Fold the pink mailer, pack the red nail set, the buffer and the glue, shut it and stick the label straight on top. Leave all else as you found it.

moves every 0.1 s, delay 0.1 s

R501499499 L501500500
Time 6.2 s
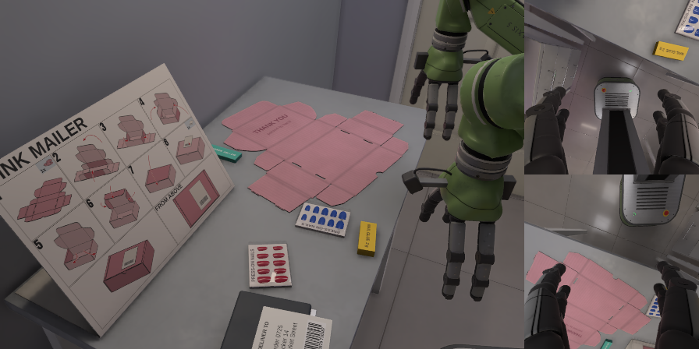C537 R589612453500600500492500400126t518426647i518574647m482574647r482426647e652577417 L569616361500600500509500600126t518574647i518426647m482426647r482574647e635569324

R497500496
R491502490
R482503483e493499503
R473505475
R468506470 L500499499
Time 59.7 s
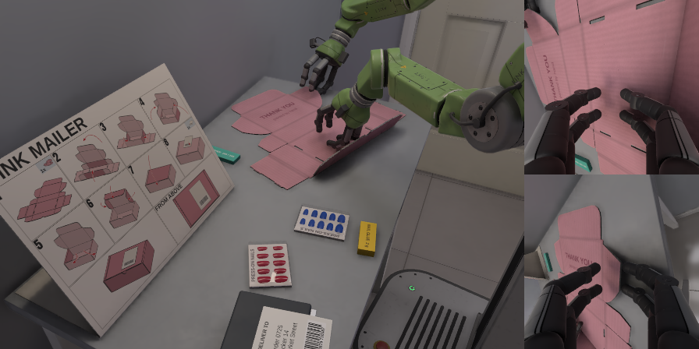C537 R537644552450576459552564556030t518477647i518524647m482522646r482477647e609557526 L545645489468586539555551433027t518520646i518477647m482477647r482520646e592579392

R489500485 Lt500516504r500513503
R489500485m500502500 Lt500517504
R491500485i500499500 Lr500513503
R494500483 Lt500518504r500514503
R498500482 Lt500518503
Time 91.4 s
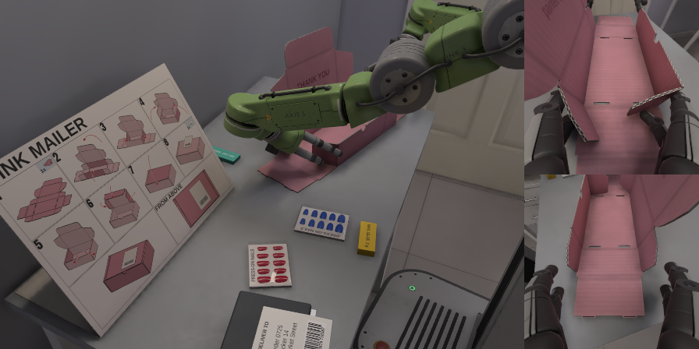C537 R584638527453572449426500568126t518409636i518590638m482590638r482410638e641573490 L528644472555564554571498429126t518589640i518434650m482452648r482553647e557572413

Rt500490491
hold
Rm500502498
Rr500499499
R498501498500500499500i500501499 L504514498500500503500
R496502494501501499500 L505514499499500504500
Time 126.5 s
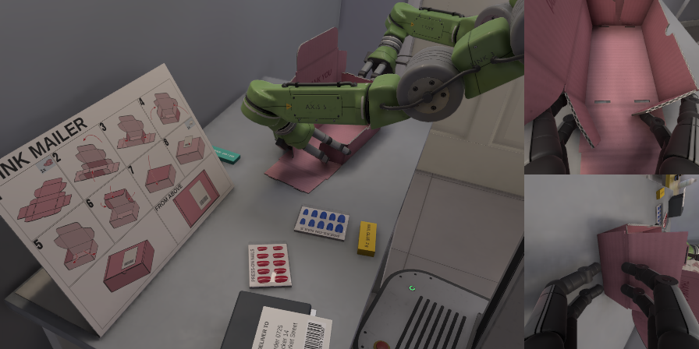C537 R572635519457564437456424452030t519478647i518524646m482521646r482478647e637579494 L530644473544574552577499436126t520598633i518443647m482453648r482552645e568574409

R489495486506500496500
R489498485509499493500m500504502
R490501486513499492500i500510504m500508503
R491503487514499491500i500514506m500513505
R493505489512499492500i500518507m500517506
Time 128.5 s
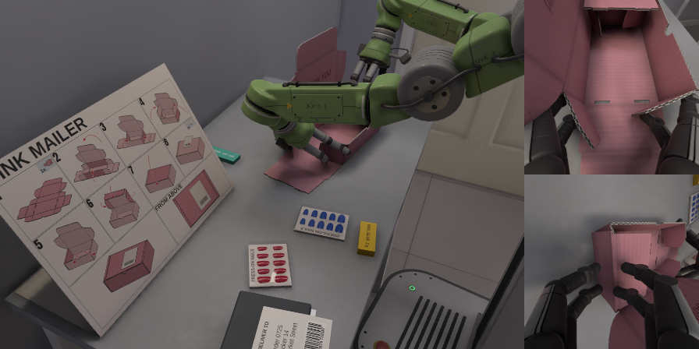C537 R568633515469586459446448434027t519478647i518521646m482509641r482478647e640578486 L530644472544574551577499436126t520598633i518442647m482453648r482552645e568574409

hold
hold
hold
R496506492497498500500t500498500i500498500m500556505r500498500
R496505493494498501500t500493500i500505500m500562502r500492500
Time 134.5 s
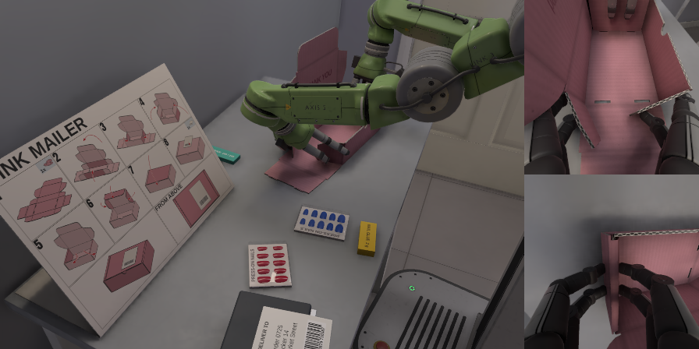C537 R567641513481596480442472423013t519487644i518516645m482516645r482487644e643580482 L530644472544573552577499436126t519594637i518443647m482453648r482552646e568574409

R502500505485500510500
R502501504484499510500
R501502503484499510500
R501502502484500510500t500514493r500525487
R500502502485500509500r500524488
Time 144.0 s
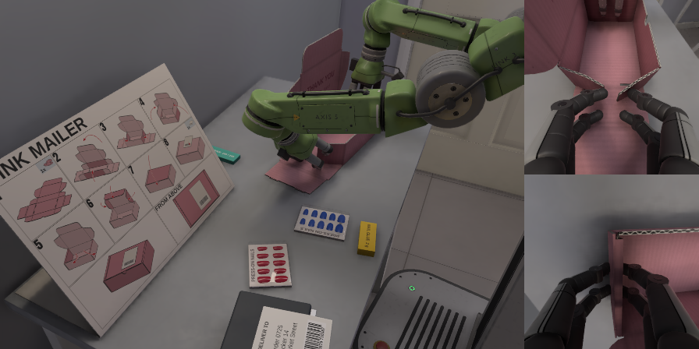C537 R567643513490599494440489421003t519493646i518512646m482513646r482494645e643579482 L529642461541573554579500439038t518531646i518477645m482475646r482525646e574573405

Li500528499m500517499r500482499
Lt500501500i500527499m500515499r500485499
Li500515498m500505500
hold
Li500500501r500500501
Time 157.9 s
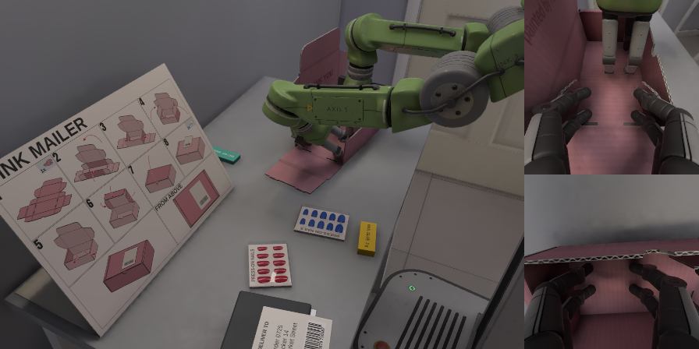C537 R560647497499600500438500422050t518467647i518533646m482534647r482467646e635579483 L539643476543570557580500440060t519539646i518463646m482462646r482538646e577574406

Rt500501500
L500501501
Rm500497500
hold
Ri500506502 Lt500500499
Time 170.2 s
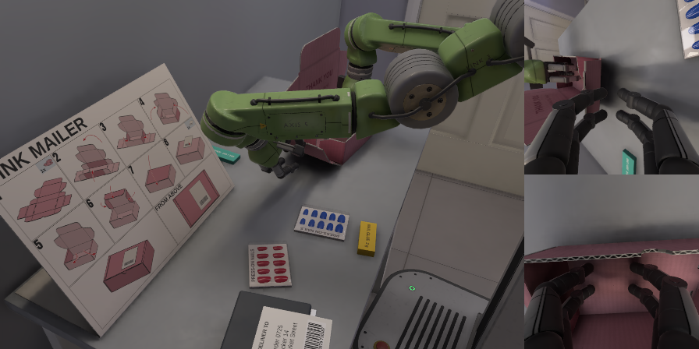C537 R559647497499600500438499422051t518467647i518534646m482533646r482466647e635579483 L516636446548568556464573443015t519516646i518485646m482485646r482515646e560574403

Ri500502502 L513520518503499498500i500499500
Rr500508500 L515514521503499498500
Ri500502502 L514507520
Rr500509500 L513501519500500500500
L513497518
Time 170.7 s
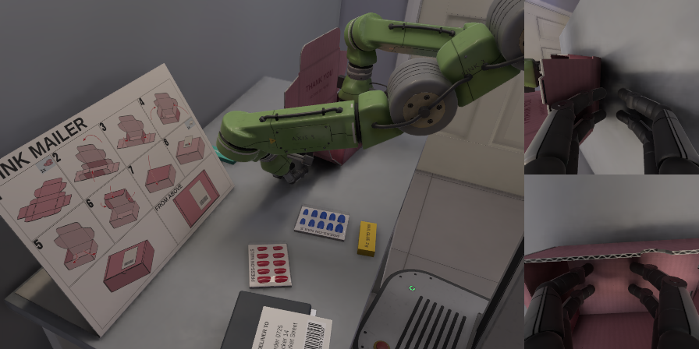C537 R559647497499600500438500422051t518467647i518534647m482533646r482466647e635579483 L524642456549564559466577445015t519516647i518485646m482485647r482515646e564577405

Rt501500500i500501502 L511495517
L508495513
Rr500510500 L505496509
L503498505i500499501
Lm500499500
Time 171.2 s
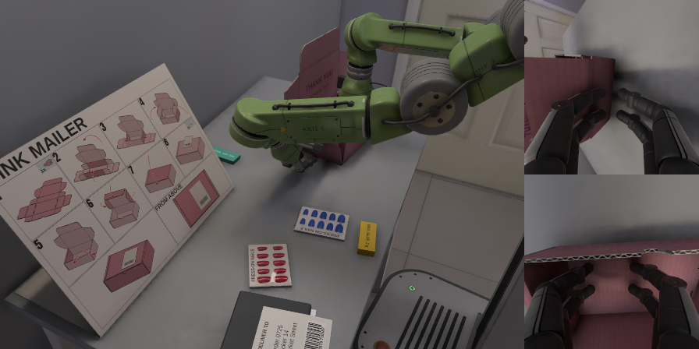C537 R559647498499600500438499422051t519467647i518534647m482533646r482466647e635579483 L528640462549564559466576445015t519516647i518485646m482485647r482515646e568577405

hold
Rt499500500
Ri500500502 Li500499500
Rr500511500 L499500501t500501500i500498500m500499500r500502501
Ri500500501 L500499502t500506500i500492500m500493500r500507501
Rr500511499 L502496503i500491500
L504493505i500491500m500494500r500505500
Ri500499501 L505491508500499500500i500493500
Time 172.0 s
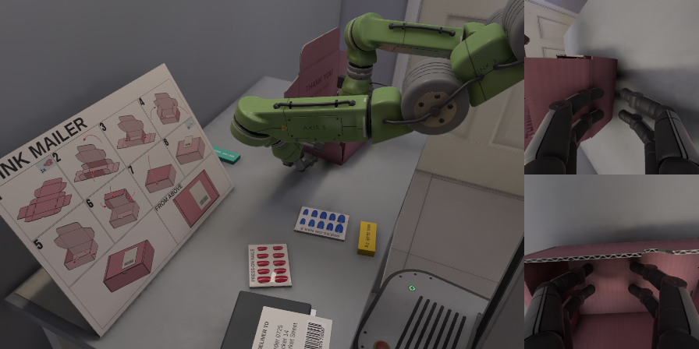C537 R559647498499600500438500422051t518467647i518534647m482533646r482467647e635579483 L529639462549564559466577445026t519521647i518479646m482479646r482521647e569577405

L507490510m500499500
Rr500504500 L508490511
Rr500501500 L509492512499500501500
Rt500502500i500500502r500499501 L509495513497500502500i500498501
Rr500498501 L508497512497500502500
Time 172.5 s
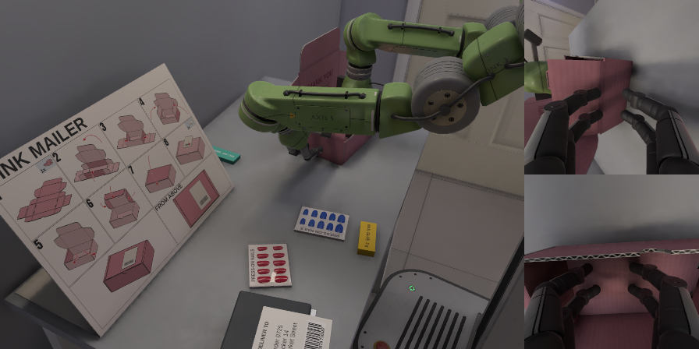C537 R559647497499600500438499422051t518466647i518533646m482532646r482474646e635579483 L532634467548566559465575444026t519522647i518480644m482483645r482522647e574576405

Rr500496501 L508500511497500502500m500494503
Ri500505502m500502501r500496501 L505501508497500502500i500493503m500492503
Ri500508502r500495501 L504502505i500492504m500491504
Ri500510502m500503501r500495501 Lm500490503e501508500
Rt501501500i500511502 Li500493503m500490503
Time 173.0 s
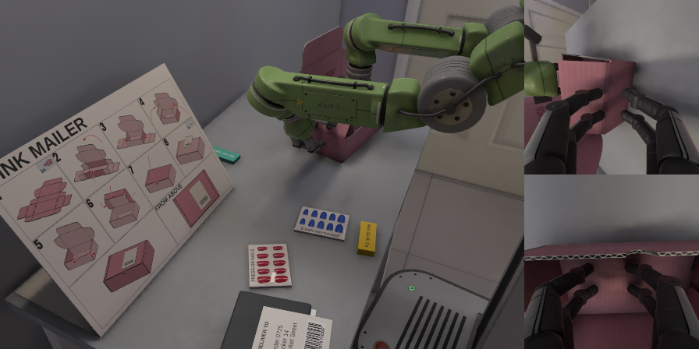C537 R559647497499600500438500422044t518467646i518527646m482532646r482470646e635579483 L534633470546569556463572441027t519522647i518478646m482482646r482522647e576577405

Ri500512502r500496501 Lm500490502e500506500
Ri500511502
Ri500511502m500503501
Rt500500501i500510502m500503501 Li500497501m500496501
Rt499500501m500503501 Lm500498501
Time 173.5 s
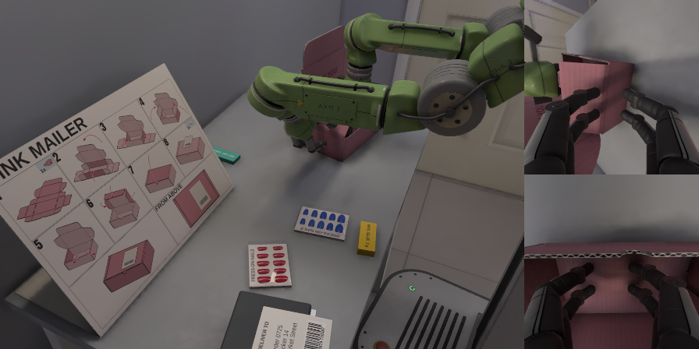C537 R559647497499600500438499421049t519468646i518533646m482533646r482467646e635579483 L535633470546569556463572441031t519522647i518475648m482474647r482522647e576577405

Ri500508502r500499502 Li500499501m500499500
Lt500501500i500498500r500501500
R505511499498500500500t499499501 L501502502t500507500i500493500m500494500r500506500
R505510500495500502500i500506502 L500500503500501499500t500508500i500490500m500492500r500508500
R505509500491500506500m500501500 L500498505500502499500i500489500m500492500
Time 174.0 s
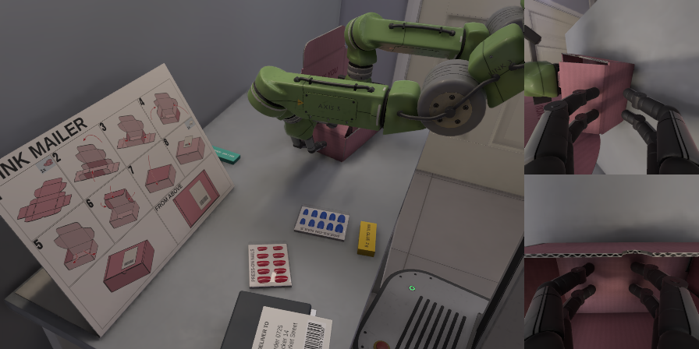C537 R559647498497600498438497422054t518468647i518539648m482535647r482467646e636579483 L535633470547569556463572442040t519527647i518472647m482471647r482526647e575577406

R506508501487500509500i500498500m500499500 L499496506500503500500m500493500
R506508501487500509500t500498500i500494498m500498499 L499496507500504500500
R505508500489500508500i500493498 L499496507500503499500i500501500m500496500
R504509499492500505500t500497501 L501498507501502499500i500505500m500497500
Rt499496501 L502500506m500498500
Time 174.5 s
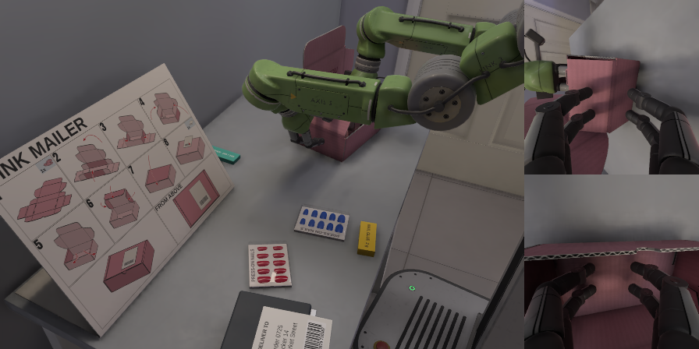C537 R560645499484597483440477424048t519470646i518534647m482533646r482468646e642580482 L535630473550568554461573444048t519530647i518466647m482467646r482530647e572576407

Rt499495501r500496501 L503502505i500504499m500499500
R502510497497500501500 L503502505501500499500
Rt499494502r500496502 Lm500500501
R503510497r500496502 L501501502
Rt499494502 Lm500500501
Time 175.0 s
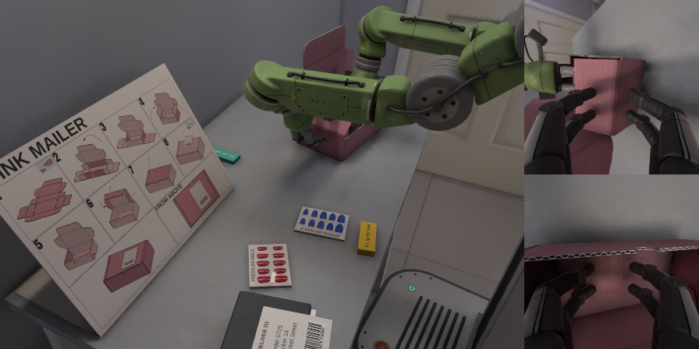C537 R560645498484597482440476424049t518469646i518533646m482533646r482467646e642580482 L536631475551566555462575445044t519530647i518470646m482468646r482530647e572577408

hold
Rt500494502
Rt500493502 Lt500497500i500503500m500503500r500496500
L500502501499501501500t500495500i500504500m500505500r500495500
L500503501t500495500i500505500r500495500
Rt500493502 L501505501498500501500t500495500i500504500r500495500
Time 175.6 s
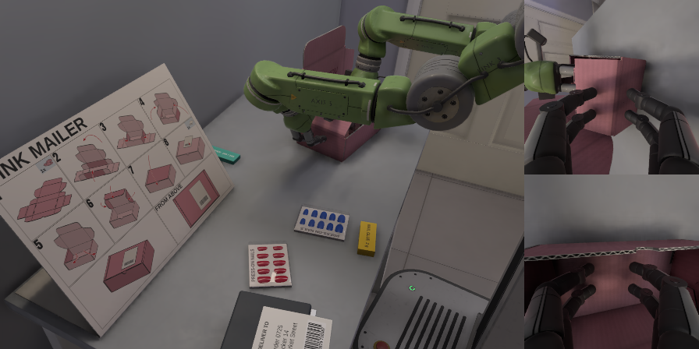C537 R560645498484597482440476424049t518468646i518533646m482533646r482467647e642580482 L536631475551567555461574446037t519526647i518473646m482469647r482527647e572577408

Rt500492502 L501506501497500501500i500504500m500505500r500496500
Rr500496501 L501506501497500502500m500506500
L502505502495500504500
L503505503492500507500i500503500m500506499
L503504503489501510500i500501500m500502499r500499500
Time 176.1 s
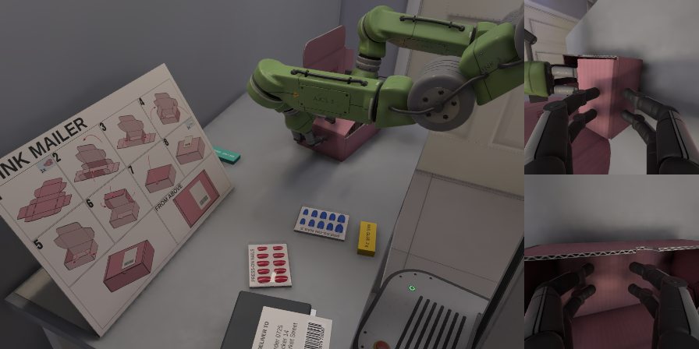C537 R560645498484597482440476424049t518468646i518533646m482533646r482467647e641580482 L536633476547572551458569441031t519522647i518476646m482471647r482522647e574577408

Rt499491502 L503504503489501511500t500495499i500506499m500507498r500493498
L503505503490501510500t500494498i500508498m500508498r500491497
L503506502493500507500
L502505501496500504500t500504501i500500501m500503501r500505501
L501504501r500507503
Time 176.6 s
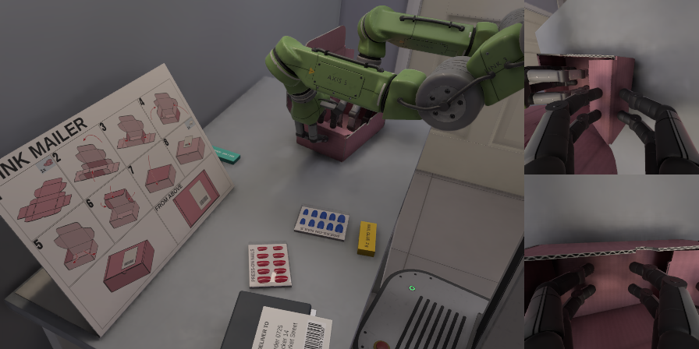C537 R560645498484597482440476424049t518468646i518533646m482533646r482467647e641580482 L537635476535586538447551432021t519517645i518480645m482478645r482516645e578577408

Lt500505502i500497502r500508503
Lm500501501r500504501
Rt500490502 Lr500500499
L500502500t500499500r500499499
L500504500
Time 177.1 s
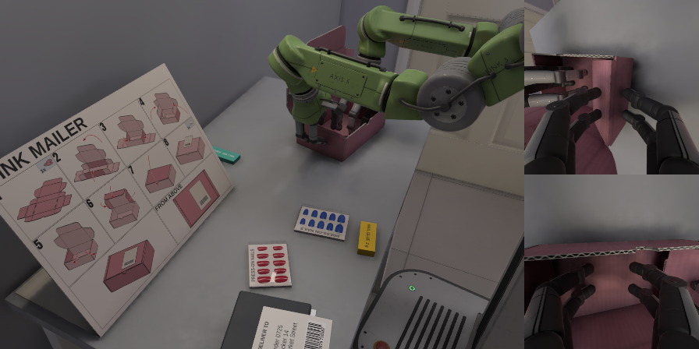C537 R560645498484597482440476424050t518468646i518533646m482533646r482467647e641580482 L537636476534586538447551432029t519523647i518477647m482478647r482522646e578577408

L501506500498500501500i500501499
L501508501496500503500
L501508501494500506500
L502507502492500509500
L503506502490500511500
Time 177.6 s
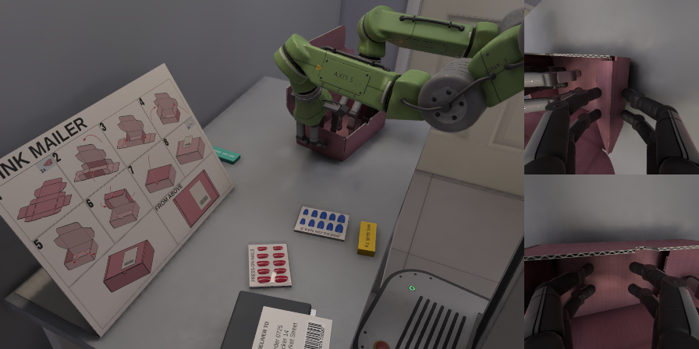C537 R560645498484597482440476424050t518467646i518533646m482533646r482467647e641580482 L537639477526591531443540429028t519522647i518478646m482477647r482522646e579578408

L503506502490500512500
L502505502490500511500m500502499
L501504502492500509500
L501502502495500506500m500502499
Rt500491502 L500502501498500503500i500501500
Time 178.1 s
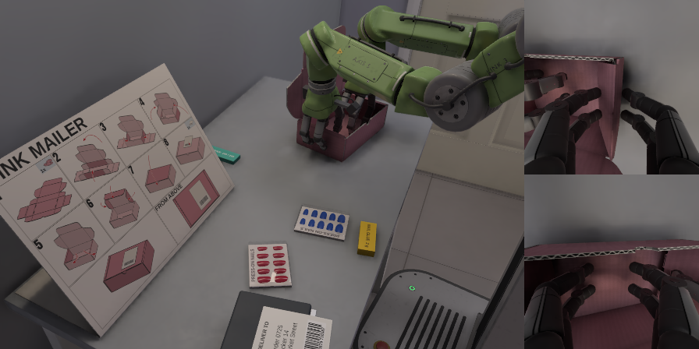C537 R560645498484597482440476424050t518468646i518533646m482533646r482467647e641580482 L538641477509598517437519424028t519522647i518478646m482479646r482522646e582578408

hold
L500501500
Rr500497501
Lt500496499i500500501m500500501r500497500
L499501500t500494499i500499500m500499500r500496500
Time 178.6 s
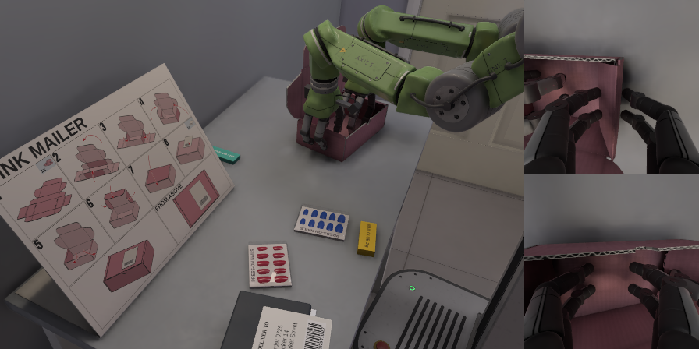C537 R560645498484597482440476424050t518468646i518533646m482533646r482467647e641580482 L538641477508598516437518424027t519521647i518478647m482479646r482522646e582578408

L499502499t500495500r500496500
L499502499t500501500r500496500
L498502499r500496500
Rt500492502 L498502499r500496500
L498502499m500500501r500495500
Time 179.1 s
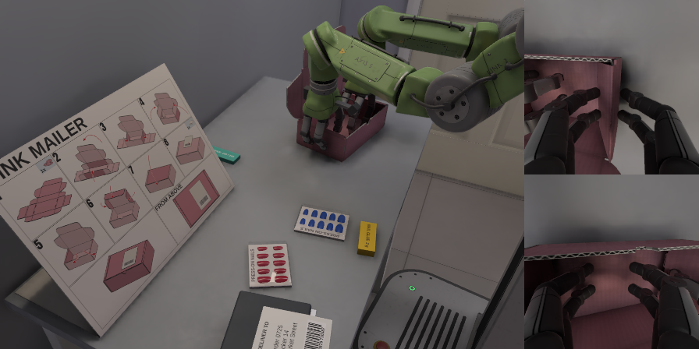C537 R560645498484597482440476424050t518468646i518533646m482533646r482467647e641580482 L538641477508598516437518424028t519520646i518476647m482477646r482516646e582578408

L498502498m500500501r500495500
Rr500498501 L498502498t500494498i500510498m500509498r500492497
L498502498503500497500t500484493i500524491m500525490r500479489
L498502498506500494500t500476489i500536483m500537482r500469481
L497502497509501492500i500536482m500536482r500469481
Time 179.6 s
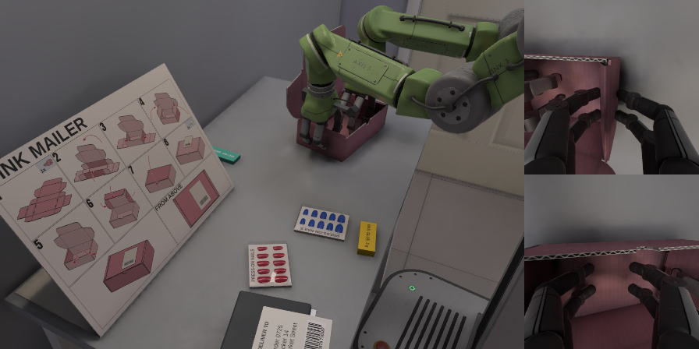C537 R560645498484597482440476424049t518468646i518533646m482533646r482468647e641580482 L537642476512597520438524425012t519510642i518481646m482481646r482509644e582579407

L497500498512501490500i500531483m500532483
L498498500513501488500t500490495i500527485m500528484r500475486
Rr500497501 L499497500514501488500t500492497r500477489
L499497501515501488500t500493497i500527484m500528483r500478489
L499498501514501487500i500529482
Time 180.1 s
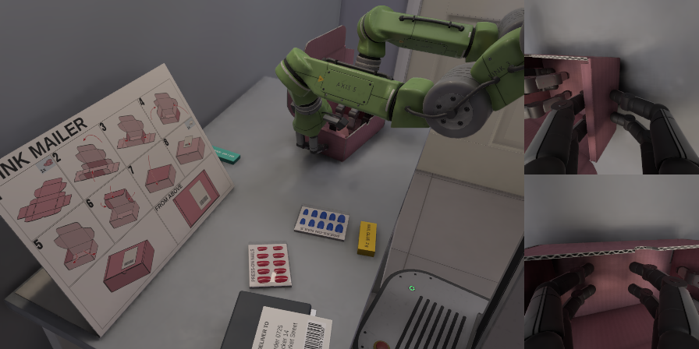C537 R560645498484597482440476424049t518468646i518533646m482533646r482467647e641580482 L536643475531586540445551433003t519503640i518485646m482485646r482506641e580579406

L499498501513501488500m500530481r500478490
L499497501512501490500r500479492
L499497502509500492500t500494498
L499497501507500494500
Lr500478493
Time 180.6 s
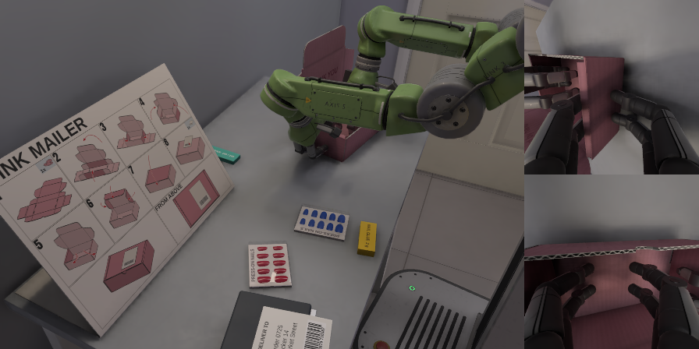C537 R560645498484597482440476424049t518468646i518533646m482533646r482467647e641580482 L536644475539578549451562439005t519505640i518484646m482484646r482508640e577580406

L499497501507501494500
hold
hold
L500499501t500493498i500530481m500531480r500479494
L500500501
L500503501
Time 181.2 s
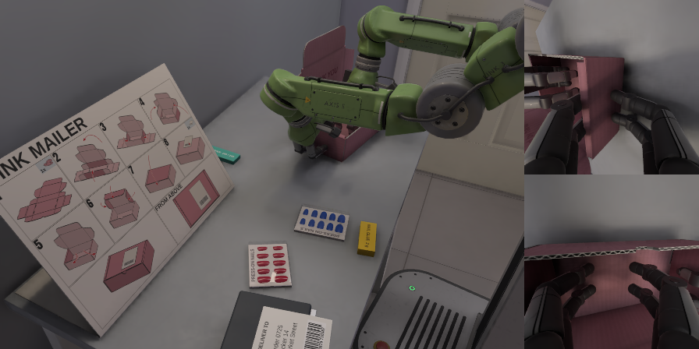C537 R560645498484597482440476424049t518468646i518533646m482533646r482467647e641580482 L536644475539578549450562440005t519505640i518484646m482484646r482508640e577580407

Rr500496501 L501506501
L501508501507500493500t500495499i500531480m500532480r500481495
L501511501
L501513502507500493500t500496501r500483498
Rr500497501 L501514502507500493500t500493498i500530484m500531483r500477491
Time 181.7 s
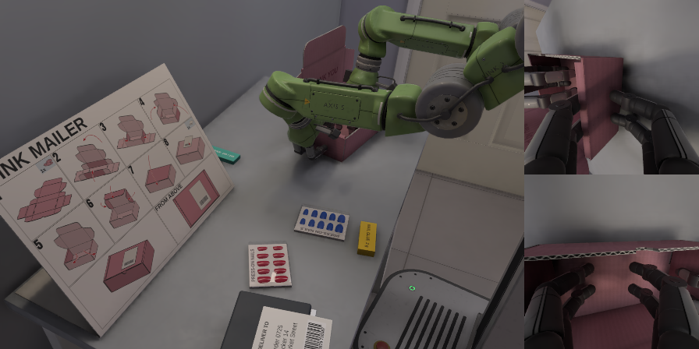C537 R560645498484597482440476424049t518468646i518533646m482533646r482467647e641580482 L536644475539577550450563440005t519504638i518482645m482482645r482506638e576580407

L502514502
L502514502
Rt500492502
hold
hold
L502512502505500494500t500497500i500517494m500518494r500489497
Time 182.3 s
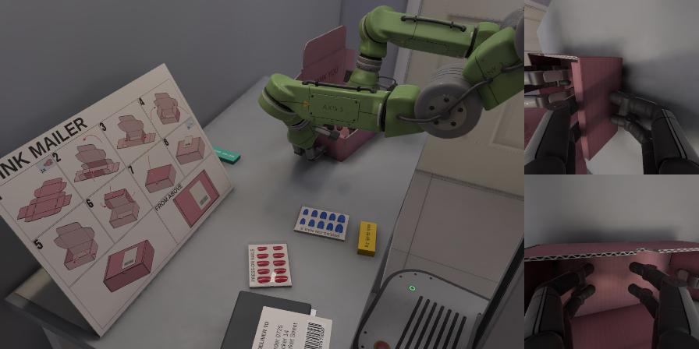C537 R560645498483597482440476424049t518468646i518533646m482533646r482467647e641580482 L536645475540577550451564441006t519503637i518481645m482480645r482505637e575580407

L502510502504500495500t500500501i500501500m500501500r500499500
Rr500498501 L502508502503500496500t500501500i500499500m500499500r500500501
L503505503502500497500t500502501r500502501
Rt501492502 L503501502500500499500t500503500i500501499m500501499r500502501
L503499502498500501500t500503501i500500499m500500499r500503502
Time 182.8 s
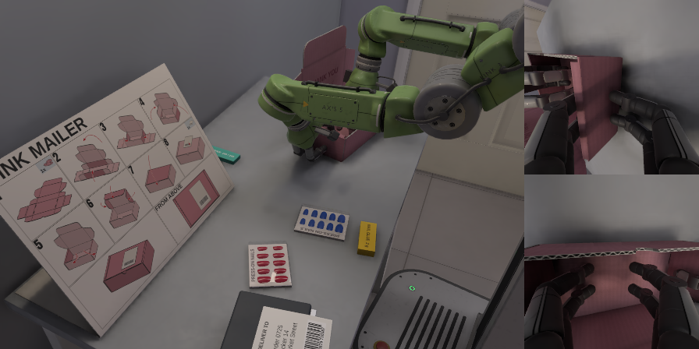C537 R560645498484597482440476424049t518468646i518533646m482533646r482467647e642580482 L536645475540577550451564441012t519504637i518477645m482477646r482506637e576580407

L503497502495500503500t500515505i500494500m500494500r500514505
L503496502493500505500t500523508i500492501m500492501r500521508
L503497501490500508500t500526508i500491501m500492501r500524507
L502497501489500509500t500514505i500494501m500494501r500512504
L501497501491500508500t500503502i500496501r500503501
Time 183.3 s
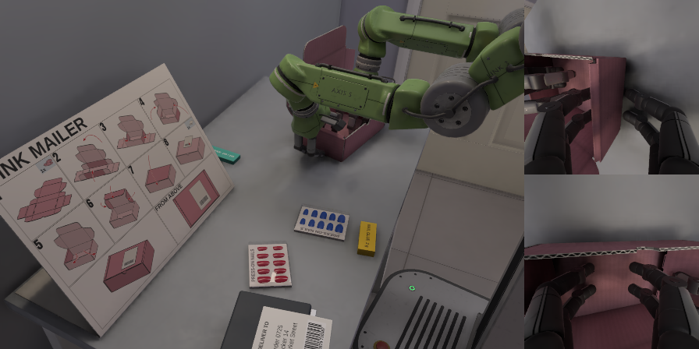C537 R560645498484597482440476424049t519468646i518533646m482533646r482468647e642580482 L537643476529588538444548433049t519532646i518467646m482467646r482530646e580579407

Rt500491501 L501498501493500506500t500497501i500500501
Lt500497500i500502500m500502500
Rr500496501 Li500503500m500503500
Li500503500m500504500
L499500500i500504500
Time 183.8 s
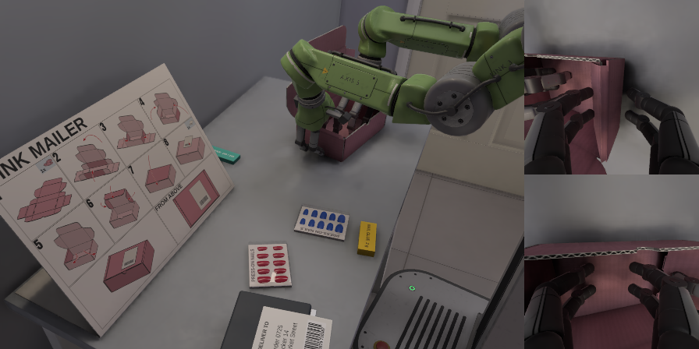C537 R560645498484597482440476424049t519468646i518533646m482533646r482467646e642580482 L537642476524591533442541430046t519529647i518467647m482467647r482529646e581579406

Lm500504500
Rt499491502 Lt500498500i500502500m500501500
L499500500499500501500t500495500i500501500r500496501
L499500500498500502500t500495500
L500499501497500502500t500495500i500500499r500496501
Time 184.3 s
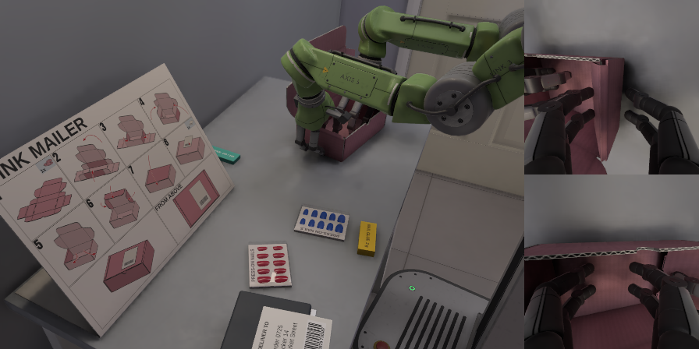C537 R560645498484597482440476424049t519468646i518533646m482533646r482467646e642580482 L537642476523592532441539429042t519525647i518467647m482467647r482527647e581579407

L500498501497500503500t500495500r500494500
L499498501496501504500t500495500r500494500
L499498501496501504500t500495500r500494500
L499498501497500503500t500495500m500501500r500494500
Rt499491503 L500499501498500502500t500495500r500494500
